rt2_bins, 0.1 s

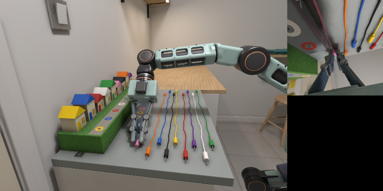R 683 224 26, 0 70 -72, -100 -1 -1, 10. Base. Camera 559 659 303, 21 -93 -31, -98 -21 -5

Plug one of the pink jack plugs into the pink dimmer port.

0 128 125 139 114 117 128 255 128 128 128
